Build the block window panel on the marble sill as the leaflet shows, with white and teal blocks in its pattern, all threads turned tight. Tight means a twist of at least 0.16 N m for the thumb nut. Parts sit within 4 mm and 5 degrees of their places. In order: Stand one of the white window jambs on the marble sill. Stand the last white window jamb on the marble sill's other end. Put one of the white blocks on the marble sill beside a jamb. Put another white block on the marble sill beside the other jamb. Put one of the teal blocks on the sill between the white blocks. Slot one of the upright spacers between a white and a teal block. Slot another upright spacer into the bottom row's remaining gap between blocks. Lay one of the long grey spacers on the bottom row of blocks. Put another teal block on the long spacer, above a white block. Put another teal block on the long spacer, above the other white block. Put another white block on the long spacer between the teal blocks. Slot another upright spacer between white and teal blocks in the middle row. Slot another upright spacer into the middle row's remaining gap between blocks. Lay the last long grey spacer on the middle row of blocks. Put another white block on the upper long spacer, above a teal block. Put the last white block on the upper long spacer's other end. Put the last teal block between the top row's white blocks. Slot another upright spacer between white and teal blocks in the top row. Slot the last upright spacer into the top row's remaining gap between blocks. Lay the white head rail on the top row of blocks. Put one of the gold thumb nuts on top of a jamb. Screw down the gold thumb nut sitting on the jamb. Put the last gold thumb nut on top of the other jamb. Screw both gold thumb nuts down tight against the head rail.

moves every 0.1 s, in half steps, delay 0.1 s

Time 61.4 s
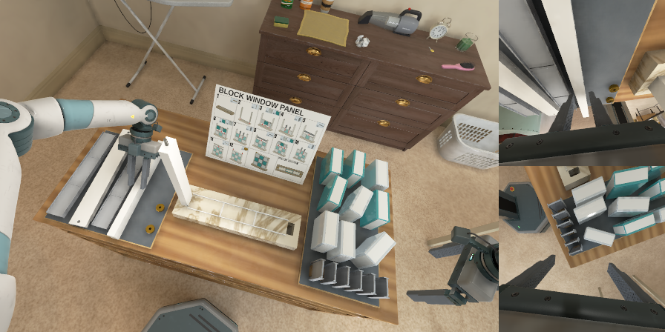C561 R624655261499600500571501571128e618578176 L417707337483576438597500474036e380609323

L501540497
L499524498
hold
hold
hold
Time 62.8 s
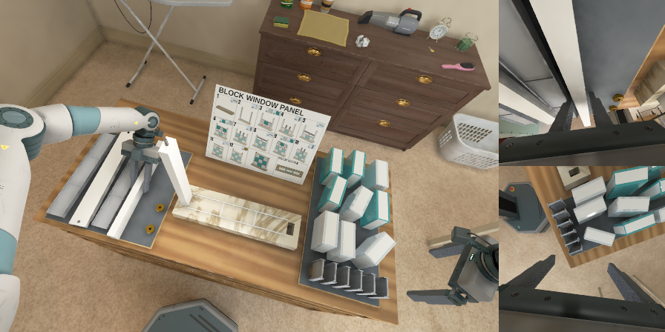C561 R624655261499600500571501571128e618578176 L417714337483577438597500474036e383614324

R498510511509524499460
R499514517512532500473 L501494497
R499518520514538500500 L499478498502500499500
R500520522516542502500 L500454500504500499500e486468497
R500520522517544501500 L503422505508500497500e476454496
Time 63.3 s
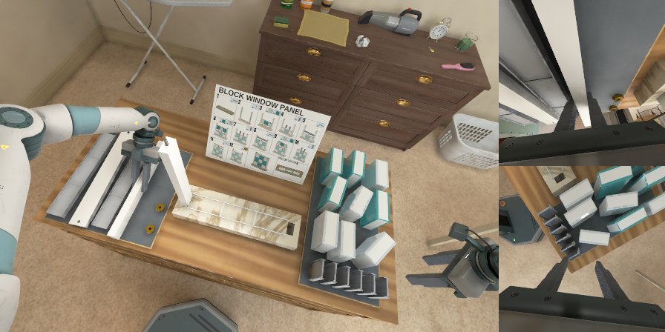C561 R623657263500600505580497559065e618579175 L417714337483577438597500474024e382613324

R498520523516544499500 L507398514511500498500e471444493
R500522522516544499500 L513386534514500496500e477442494
R498520523516544502500 L520384556518500495500e491444497
R501520523516544502500 L528388575523500495500e506446501
R501520523517544501500 L534392585526500495500e517448503
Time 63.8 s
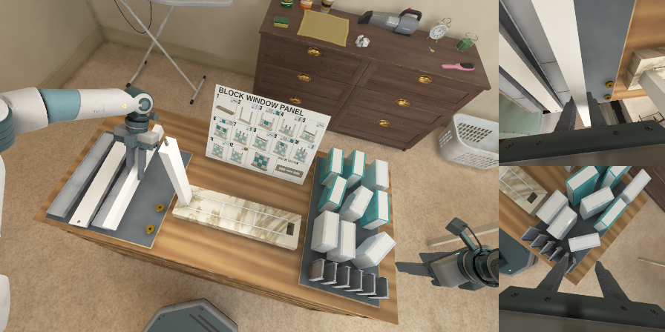C561 R623663269503598517596492526065e619582173 L419693342486583445597500474024e376602322

R501522523516544499500 L535396590527500494500e523454506
R500520522516544499500 L536396591528500491500e530454509
R500520522517544501500 L535396590528500491500
R500520522517544501500 L536396591529500493500
R502520521517546501500 L539396589529500493500
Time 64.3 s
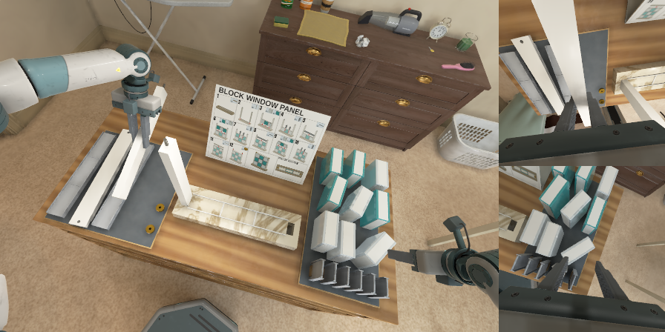C561 R623667275510596526599491492065e619583174 L426671362490592463597500474024e379591322

R503520522514546500500e496506524 L544396586529500493500
R503520522516544499500e496506524 L562400576529500493500
R502520521516544499500e496508527 L581406562529500493500
R502520518517542501500 L603422537529500493500
R502522518516540502500 L621436514527500494500
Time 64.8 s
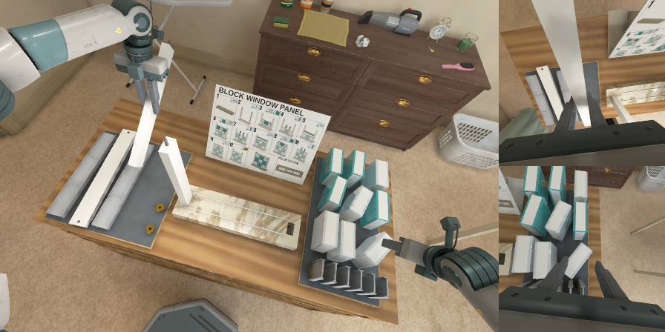C561 R624672280521592532591494459065e619585177 L437650380496598483597500475024e387581324

R503526515513538501500 L629454489523500495500e557466503
R502532513512534500500 L634468474520500494500e561470505
R501538509509524499500 L633478466518500495500e563474504
R499542503 L632480461517500493500e568478506
R500528500503504501500 L633480458517500493500e572480503
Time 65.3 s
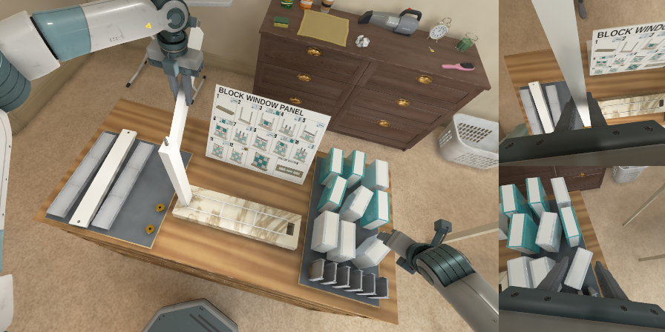C561 R624678284528590534578499437065e619589182 L462641380499600499597501475024e399574325

R501514497 L631482455518500495500e575480501
L628488447520502494500e574480499
L623494436522502493500
R498498497 L615500427523500492500
L605506416526500492500
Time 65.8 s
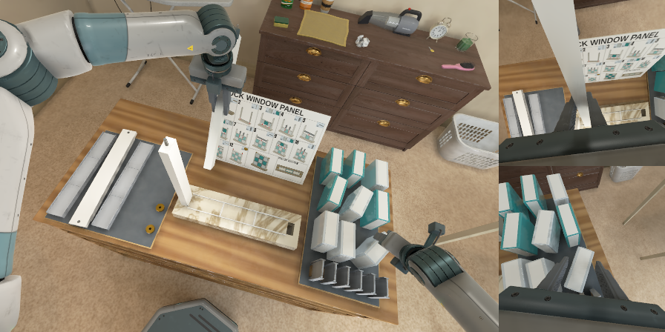C561 R625683284529589534575501434065e619591182 L493639370503599515597501475024e412568325

L596512409526500492500
L587518400528502491500e563478490
L580522395528502491500e568476487
L575524391529500493500
L574524390529500493500
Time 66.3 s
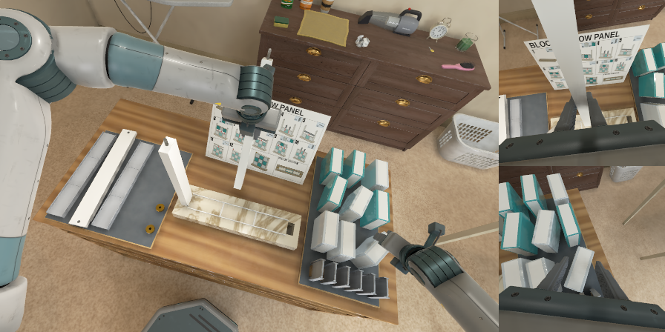C561 R625683284529589534575501434065e619591182 L514642351509593535597500475024e424563323

L572522391529500493500
L574522390528500491500
L572524391528500491500
L572524391528502491500
L572524391529502493500e645508441
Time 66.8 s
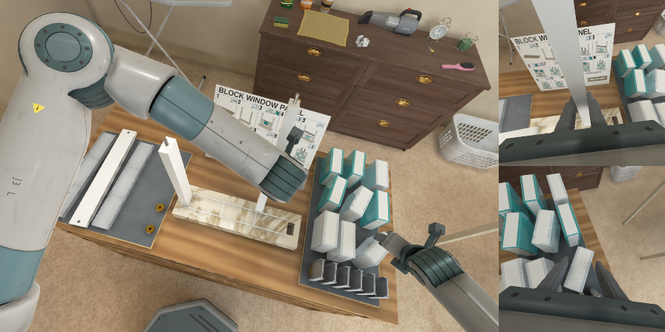C561 R625683284529589534575501434065e619591182 L531648328514582555597500475024e447560317

L573524397529502493500e647516432
L573528407526500492500e641526427
L570534428522500493500
L564538451516500495500
L552534473509500496500
